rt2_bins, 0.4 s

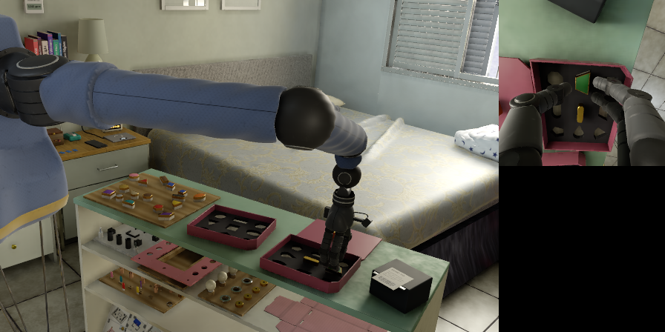R 614 -741 59, 0 1 -100, -100 0 0, 36, tips 0 -30 177, 15 29 178, -15 29 178. Base. Camera -597 -1172 798, 80 49 -35, 53 -84 5

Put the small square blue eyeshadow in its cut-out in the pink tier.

0 129 128 133 128 128 128 195 128 128 128 128 128 128 128 128 128 128 128 128
